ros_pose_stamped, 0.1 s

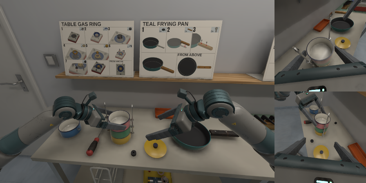R 530 -41 183, 29 65 -70, 91 -40 0, 128. L 601 159 140, 51 -57 -64, -74 -67 0, 128. Base. Head 5 28. Camera 147 8 562, 88 8 -47, 9 -100 0
right_pose: {position: {x: 0.5303, y: -0.0407, z: 0.1827}, orientation: {x: -0.773, y: -0.503, z: -0.323, w: 0.211}}
right_gripper: {position: 0.1280}
left_pose: {position: {x: 0.6014, y: 0.1591, z: 0.1397}, orientation: {x: 0.827, y: -0.368, z: 0.387, w: 0.172}}
left_gripper: {position: 0.1280}
base: {forward: 0.0000, left: 0.0000, turn_left: 0.000}
head: {pan: 0.088, tilt: 0.490}

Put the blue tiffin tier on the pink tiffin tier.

right_pose: {position: {x: 0.5298, y: -0.0406, z: 0.1827}, orientation: {x: -0.774, y: -0.503, z: -0.323, w: 0.210}}
left_pose: {position: {x: 0.5725, y: 0.1901, z: 0.1738}, orientation: {x: 0.828, y: -0.369, z: 0.386, w: 0.173}}
base: {forward: 0.0001, left: -0.0001, turn_left: 0.000}
